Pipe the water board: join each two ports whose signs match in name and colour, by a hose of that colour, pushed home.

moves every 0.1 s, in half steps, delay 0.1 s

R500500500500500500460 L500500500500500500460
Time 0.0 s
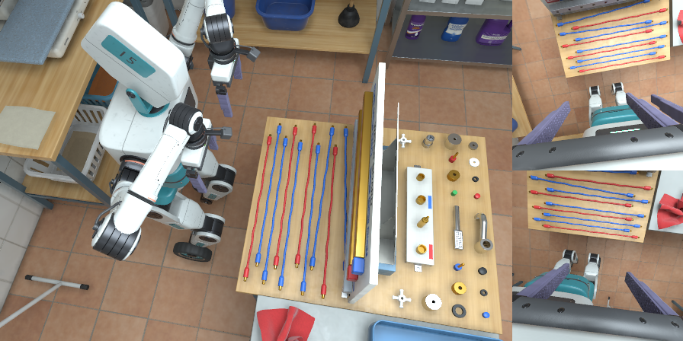C564 R440753375500600500481500402128e403700311 L459739429500600500481500402128e443689500

R502494498499498496460 L501496504497502496460
R504482497501494490460 L504490512495506491460
R507464495501486478500 L505476524491514479460
R513444492501478464460 L509464535486522468460e483518567
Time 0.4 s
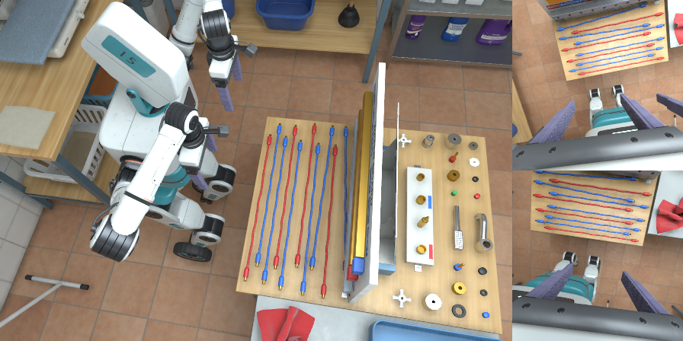C564 R441750374506600501485502401100e402701311 L459738430505600497478498403091e442689503

R517430490502474457460e470518474 L510454543483526460460e489532582
R519424491504472455460e474524471 L512450547480528458465e495544585
R521422491504472453478e472526471 L514450547480528458500e489550584
R517420492502472451500e482530472 L512448545480528458500e492556578
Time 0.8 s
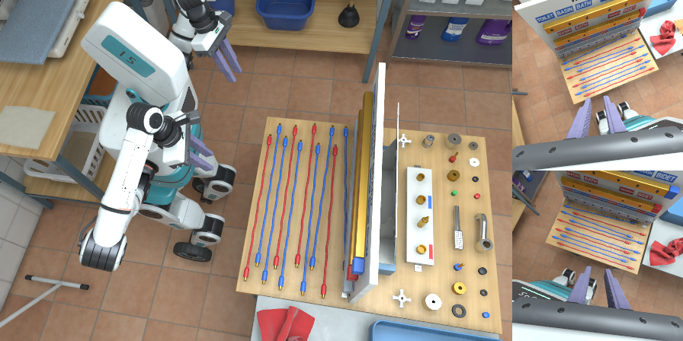C564 R445734372538592508506506400028e395704305 L462727440533592479457494410028e440696520

R515422492502474453500 L508448543483528460500e495560569
R515430492503476459500 L507454539483524464500
R511446494502480469500 L506464529488518471500
R506468497500488482500 L502478518494512483500
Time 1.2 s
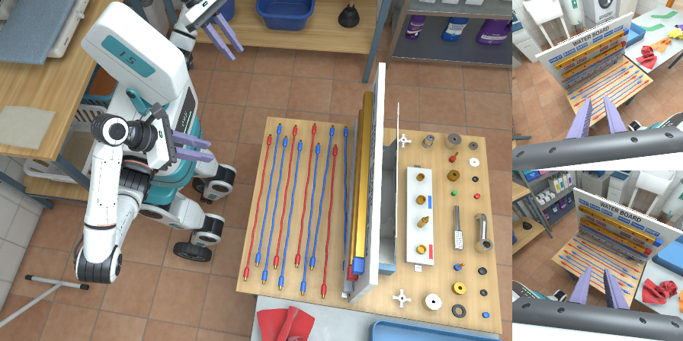C564 R448717370563575519527502404028e390711299 L464717449552574458439498421028e437709536

R504486497501496490500 L503490508497506492500
R502496500
R500500500500500500500
hold
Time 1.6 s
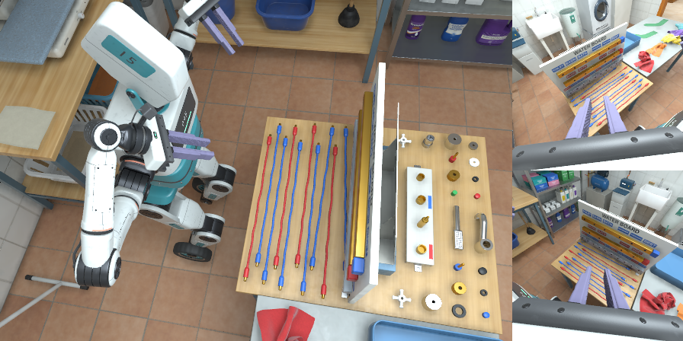C564 R448714370568570522531500405028e389713298 L464714451554570454436500424028e436713540

hold
B503500494
B510500479
L502500498 B518499464
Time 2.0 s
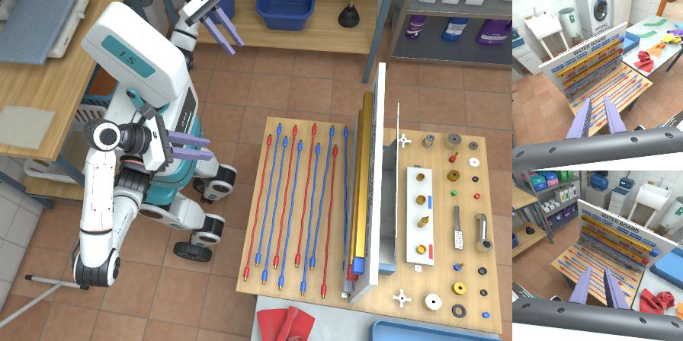C564 R448714369568571521529500404028e389713298 L465714450554570454435500424028e437713540

R504502497 B521499458
B518500465
B509500482
R497498504
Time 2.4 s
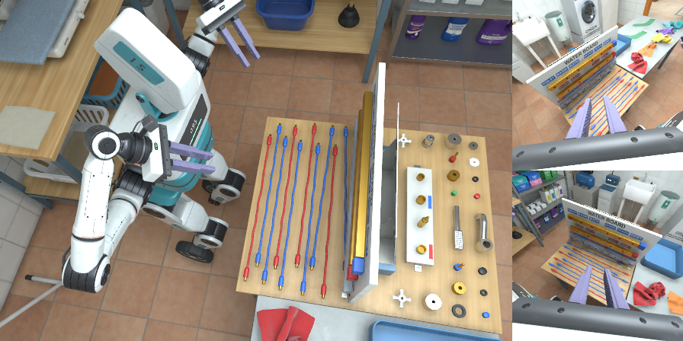C564 R450715360569571513519500402028e382713296 L476715438548571448427500432028e458713531

hold
hold
hold
hold
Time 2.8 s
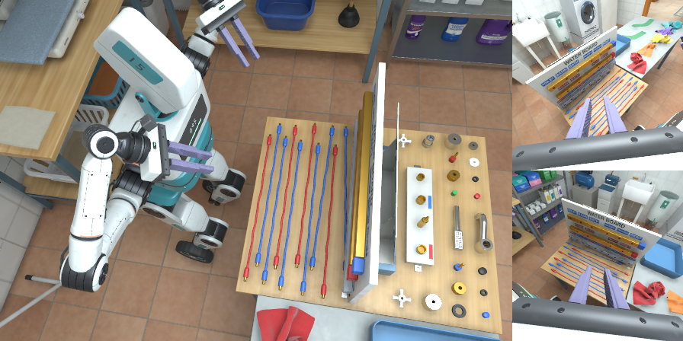C564 R449715360569571513519500402028e382713296 L475714438548571448427500432028e458713530

hold
hold
R500508500e500508500 L500508500e500508500
R500522500e500522500 L500522500e500522500
R500536500e500536500 L500536500e500536500
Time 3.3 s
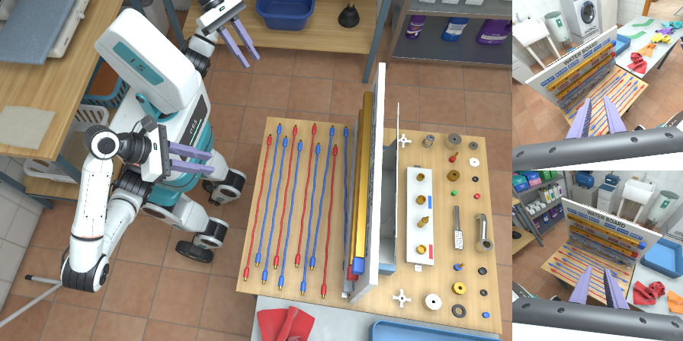C564 R449716360569571513519500402028e382714296 L475716438548571448427500432028e459714530

R500548500e500544498 L500548500e500544502
R500552500e499546496 L500552500e501546504
R500544500e500542498 L500544500e500542502
R500536500e500538500 L500536500e500538500
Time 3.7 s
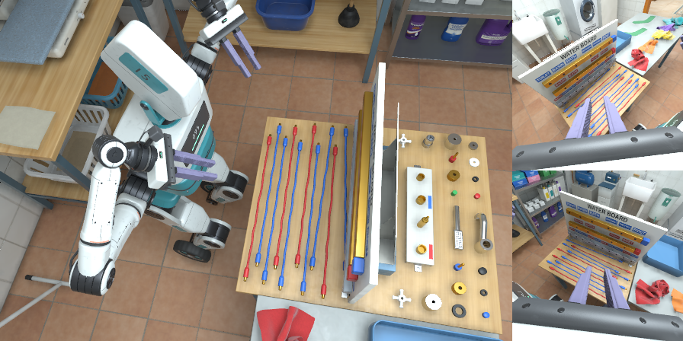C564 R449727360570571513519500402028e382723295 L475727438548571448427500432028e459723531

R500534500e500536502 L500534500e500536498
R500528500e501534504 L500528500e499534496
Re501518504 Le499520496
hold
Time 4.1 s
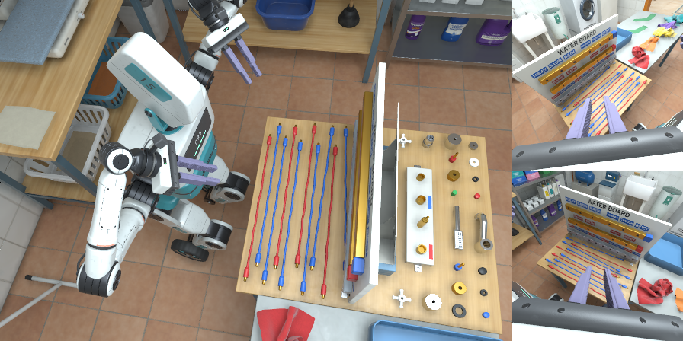C564 R449733360569571513519500402028e382731296 L475733438548571448427500432028e459731530

R500500500
L500502500
hold
R502504500 L502504500500498500500
R510514497500506500500 L510514501500492500500
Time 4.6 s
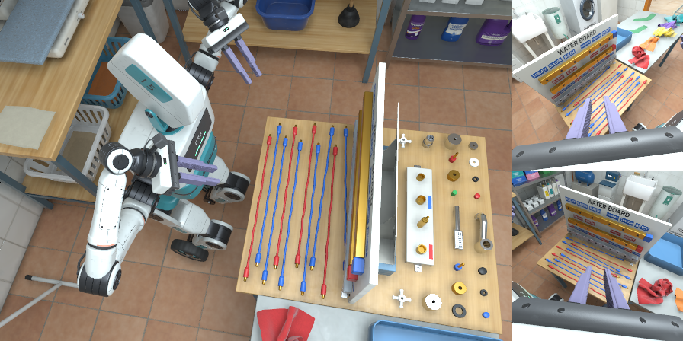C564 R449733360569571513519500402028e382732296 L475733438548571448427500432028e459732530

R519528491502516502500 L520530501500484500500
R536550483502528502500 L539554505500468502500
R551570477502538502500 L555574507500454502500
R559582474503544504500 L564586508500448502500e508490487
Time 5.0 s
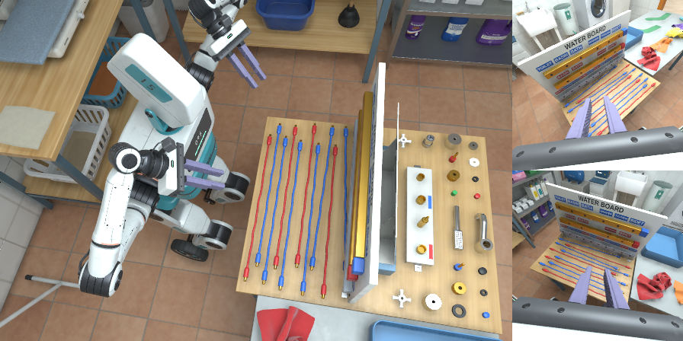C564 R454740358570571505506501400028e383732296 L480740439555571456437500422028e459732530

R563586472503548504500 L564590512500446502500e511484478
R561588472503550504500 L562588514500444502500e520480467
R561588474502550502500e556470531 L562588514498444502500e529478456
R561588472500550502500e567468538 L562588514498444502500e534480449
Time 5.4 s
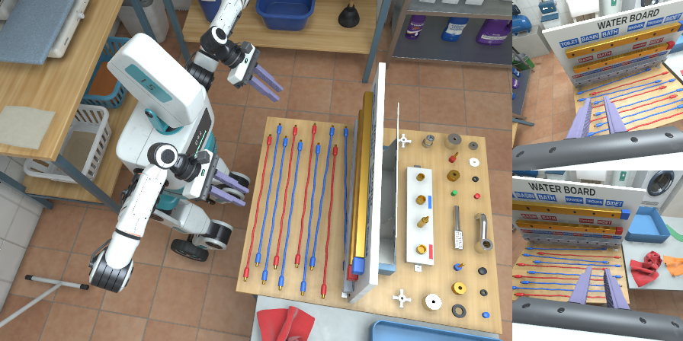C564 R468759352566573482470503405028e392728299 L494760441567572482474499403028e462729525

R559588474500550502500e580476544 L560588514498444502500e541482440
R559588474502550502500e591486547 L558588515498444502500e546490433
R561588474502552502500e595496550 L558586515498446502500e549498431
R561588474500552502500e598508554 L558586515498446502500e549508429
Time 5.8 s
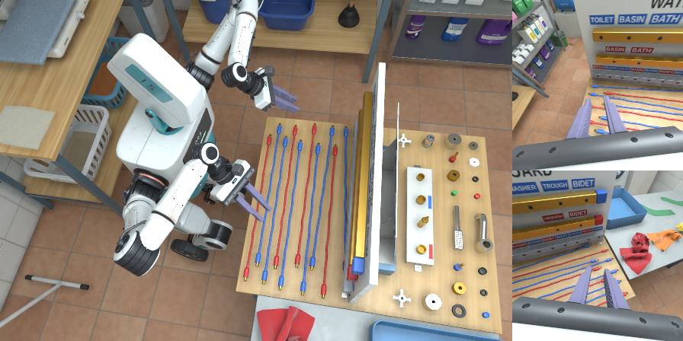C564 R481778346552575459436502423028e409722308 L508779444567573511517498402028e471725511

R559590474500550502500e596522554 L558588515498444502500e549518429
R559590474500550500500e592534553 L556586513498444502500e549528429
R559588474502550500500e589546551 L556586513498444502500e548538433
R559588474502550500500 L556586513496446503500
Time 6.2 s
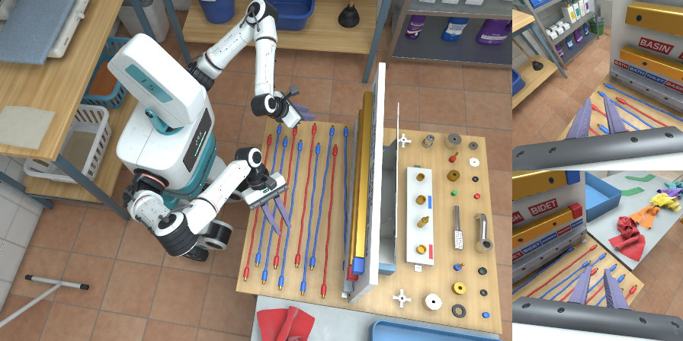C564 R494799340531575442411501454028e431727321 L521799447555575537557499418028e482729495

R559588474502550500500 L556586511496446503500
R559588476502550502500 L556588509498446502500
R557586476502548502500 L556586509498446502500
R549578477502542500500 L549576508498452500500
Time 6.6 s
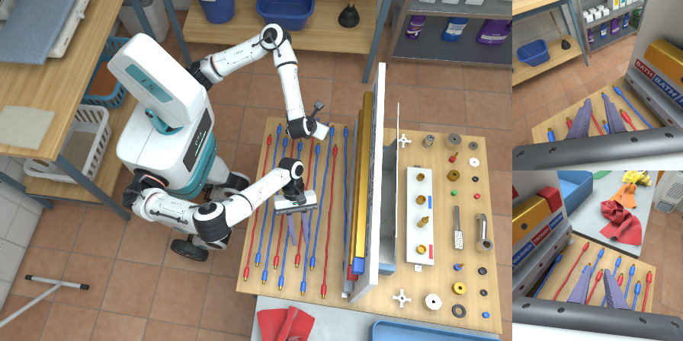C564 R507818335506576435400500491028e449742332 L533818450533576556586500449028e492741480

R544566480500536500500 L541564507498460500500
R530544486500524498500 L527542505496474501500
R516524496502512498500 L514522500496486501500
R506506499 L506508497
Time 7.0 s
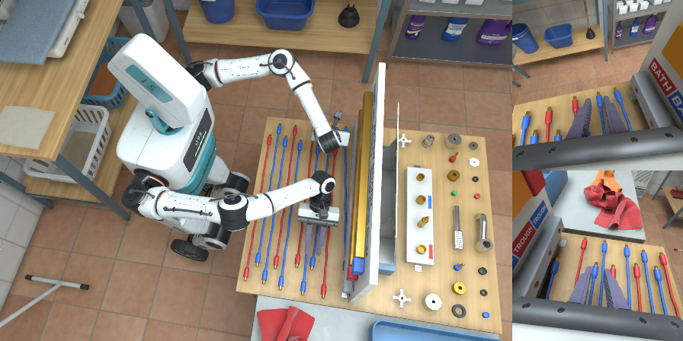C564 R516833330487576436402499519028e459760344 L542833452514576563598501478028e497755470

R502502500
hold
hold
R501506494501500506496 L501508506
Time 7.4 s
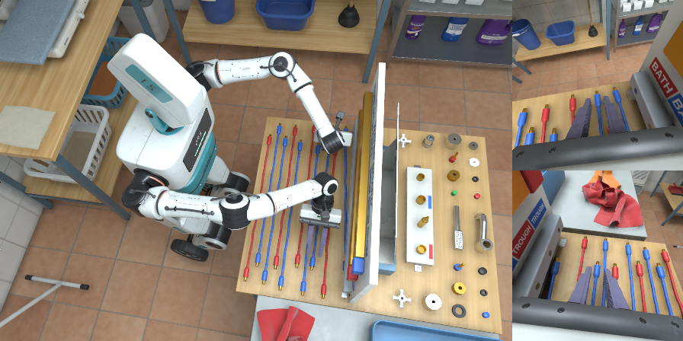C564 R517834330487577437402500521028e459762345 L543834452512577563598500480028e497756469

R501512490502500512500 L502518512
R502522484504500518500 L502532518
R499528480505500524500 L501538520
R498532484503500520500 L502534516
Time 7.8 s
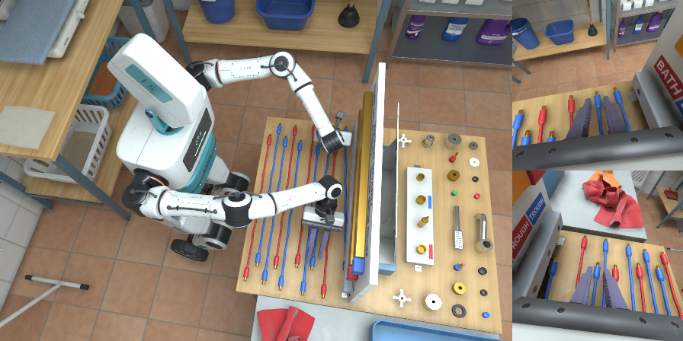C564 R517836328480576439403491521024e461767349 L543838454513577563598500480028e498758471

R497530490502498512500 L501528510
R497522492 L501518504
R497516494 L500508500
hold
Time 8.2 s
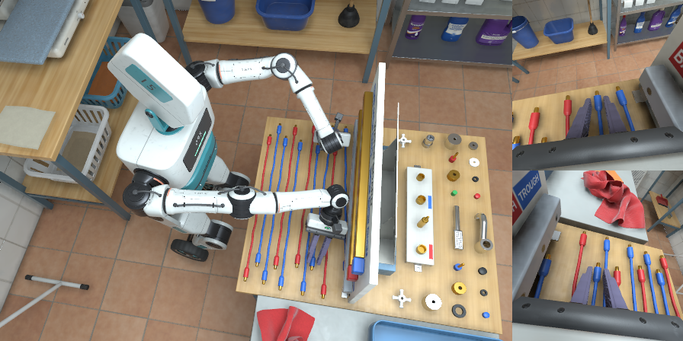C564 R516843325472575440404481520024e461779358 L544844457513577563598500480028e498761472

R500502500 L500502500
hold
hold
R500500500500502500476 L500500500502502500472
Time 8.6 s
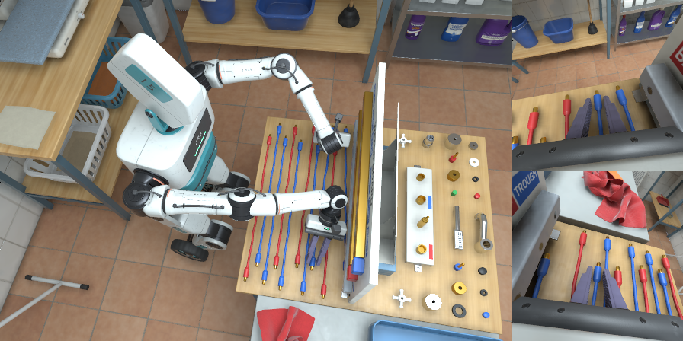C564 R516844325473575440404481520024e461778357 L544844457513577563598500480028e498761472

hold
L500500500500500500500
hold
hold
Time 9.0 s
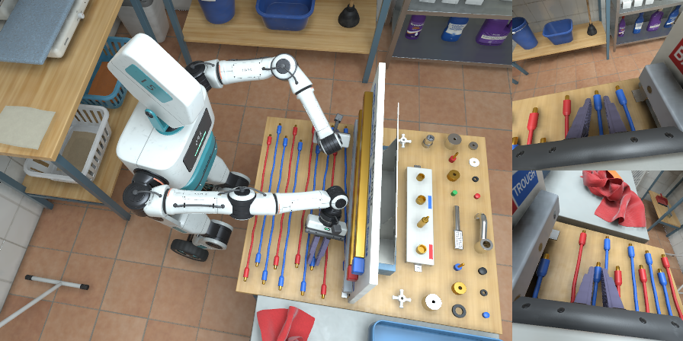C564 R516844325472575440404481521016e461779358 L544844457513576563598500479028e498761472

hold
hold
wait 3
R500490500 L500490500
R500478500500498500500 L498476500
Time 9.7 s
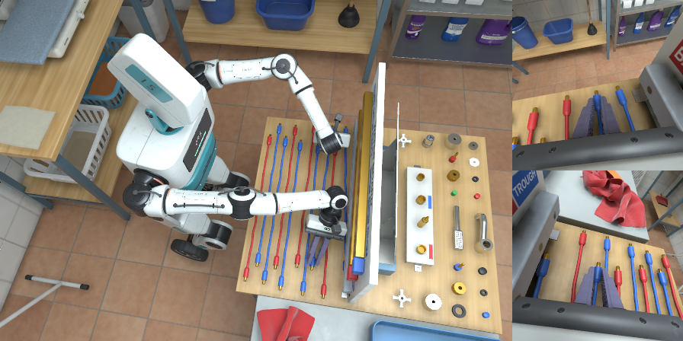C564 R516844325472575440404481521016e461779358 L544844457513576563598500479015e498761472

R498458498 L486456502500498500500
R494438499502496500500 L474438505
R493430507504488497500e488426439 L469420510500502500500e486440532
R496434519505478495500 L468410514500512502500
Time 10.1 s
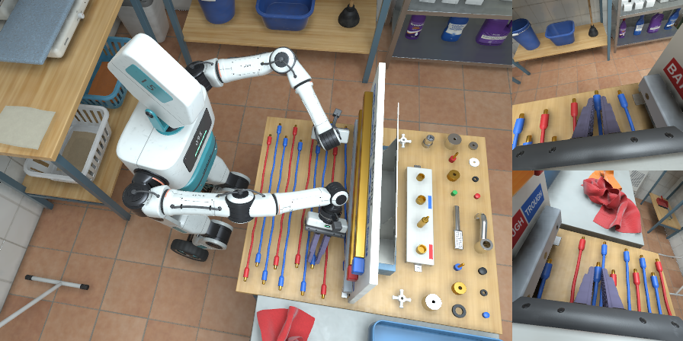C564 R516835325474575440404481518016e461770351 L541835457513577563598500480015e497755475

R505448538507464491500 L479406513504528501500
R512462559509454489500 L493406511506540501500
R517472581510450487500 L503408506504546503500
R523478596512448486500 L506414499503550504500
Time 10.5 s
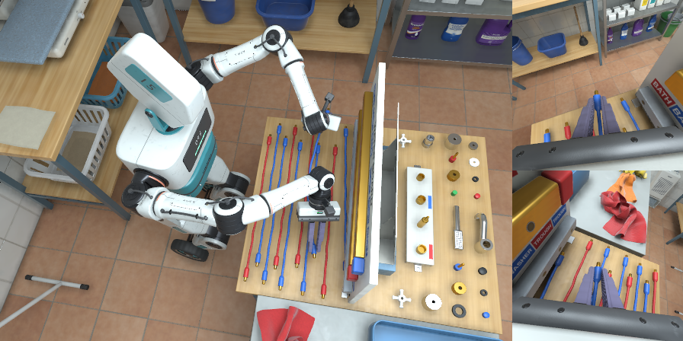C564 R517823333495579439401488492016e456753339 L536814460526575560592501460015e492741485

R528484607512450486500 L509420491502552502500
R529490615512452486500 L510424485500550500500
R530494621512452486500 L511430478498548502500
R530496621514452486500 L511434476500548502500e467478541
